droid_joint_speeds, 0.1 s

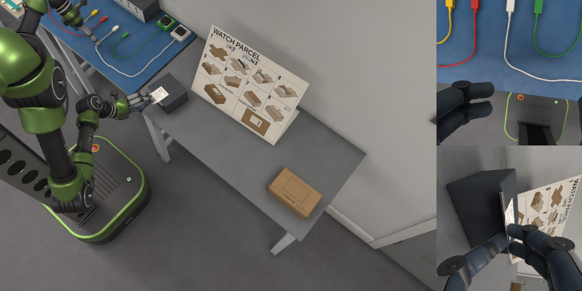R joints -43 -36 123 -36 -73 69, 379 -197 83, 91 -35 -21, 21 -4 98, 0, tips 0 -9 145, 12 5 146, -12 5 145. L joints 4 -7 133 38 -113 103, 409 194 147, 17 11 -98, 2 -99 -10, 95, tips 0 88 139, 12 -23 131, -12 -25 131. Torso joints 617. Base. Camera 5 -872 1349, 30 25 -92, 66 -75 1

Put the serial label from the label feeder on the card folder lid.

[0.10, 0.03, 0.29, 0.18, -0.26, -0.33, 1.00, 0.000, -0.033, 0.023, 0.000, 0.081, 0.017, 0.000, 0.050, 0.018, 0.00, 0.00, 0.00, 0.00, 0.00, 0.00, 0.25, 0.000, 0.000, 0.000, 0.000, 0.000, 0.000, 0.000, 0.000, 0.000, 0.000, 0.000, 0.000, 0.00]
